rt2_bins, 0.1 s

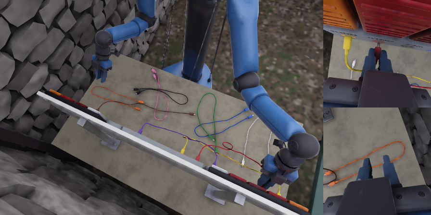R 531 -219 154, 53 0 -85, 0 -100 0, 26. L 545 653 268, 49 9 -87, 17 -98 0, 11. Base. Camera 743 393 1042, -27 -26 -93, -59 81 -5

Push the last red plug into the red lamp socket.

0 128 128 128 128 128 128 185 131 129 128 128 128 128 254 128 128 128
